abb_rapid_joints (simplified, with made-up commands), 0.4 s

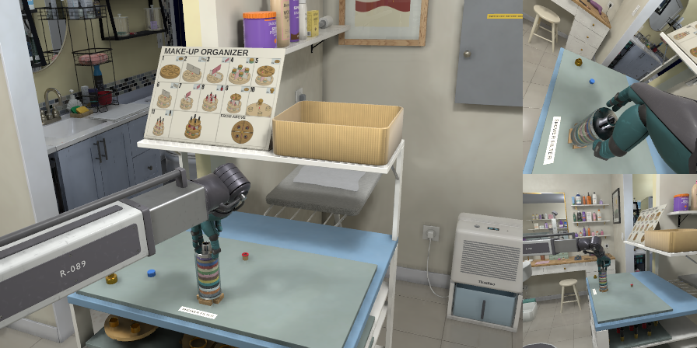R joints 15 91 121 36 -84 -79, 667 -54 158, 0 0 -100, 47 88 0, 66, tips 15 7 123, 24 88 123, 7 88 123, -9 31 78, -18 32 70. Torso joints 697. Base. Camera -277 -718 775, 83 44 -35, 46 -89 -4
MoveAbsJ [15.3,91.5,120.8,36.0,-83.6,-78.9], v10, fine, tool0;
g_MoveTo 65.8;
Set_thumb [15.0,7.3,122.5];
Set_index [24.1,87.9,123.1];
Set_middle [6.6,88.2,123.4];
Set_ring [-8.5,31.2,78.1];
Set_little [-18.2,32.2,70.2];
Set_torso [697.0];
Set_base [0.0,0.0,0.0];

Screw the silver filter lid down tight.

MoveAbsJ [15.4,91.4,121.6,36.2,-83.8,-78.8], v10, fine, tool0;
g_MoveTo 55.2;
Set_thumb [15.0,12.3,122.5];
Set_index [24.2,80.8,123.0];
Set_middle [6.6,83.2,123.4];
Set_ring [-8.4,31.5,77.0];
Set_little [-17.9,32.3,70.7];
